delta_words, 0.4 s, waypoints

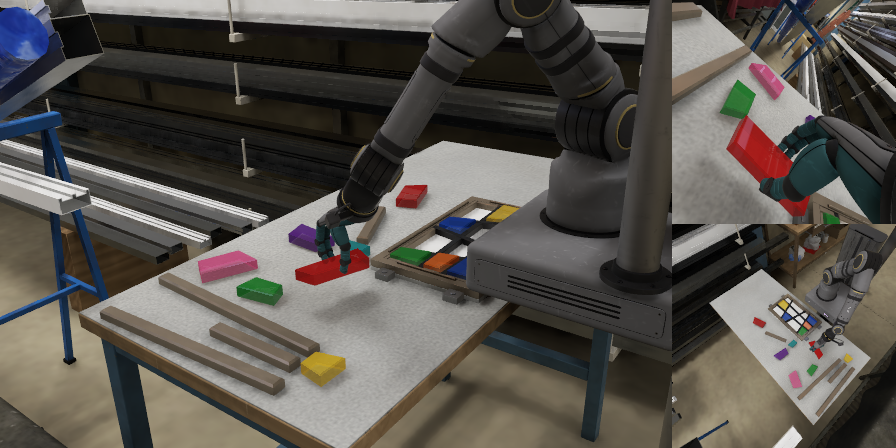R -24 508 1031, 0 100 0, -56 0 83, 35, tips 13 14 104, 18 61 105, 3 62 105. Base. Camera 575, -2 39 92, 100 4 0

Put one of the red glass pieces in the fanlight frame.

R right 2 up 2 away 1 tipaway 0 close 15t501514497i500491498m500495499 B507514500
